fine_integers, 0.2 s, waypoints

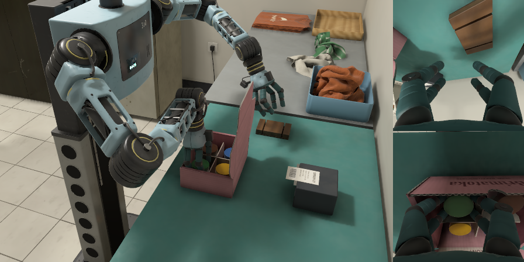R 322 -45 53, 14 0 -99, 1 100 0, 40, tips 19 -28 130, 19 28 131, -19 29 131, -19 -29 131. L 492 251 122, 52 -24 -82, 43 90 0, 50, tips 19 33 131, 19 -33 131, -19 -33 131, -19 33 131. Base. Camera 595 -898 767, -26 79 -55, 95 32 0
32216,-4494,5315,80,30046,-11,4005,1870,-2810,13044,1857,2815,13060,-1857,2898,13091,-1857,-2882,13076,49217,25125,12193,5578,24778,-1731,5026,1894,3308,13110,1857,-3339,13132,-1857,-3332,13136,-1857,3312,13147,0,0,0

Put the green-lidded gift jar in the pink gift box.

32245,-4539,5777,80,30043,-15,4564,1870,-3210,13044,1857,3215,13060,-1857,3298,13091,-1857,-3282,13076,49217,25145,12190,5578,24780,-1733,4989,1892,3305,13114,1857,-3331,13138,-1857,-3325,13142,-1857,3306,13154,-7,-23,-2
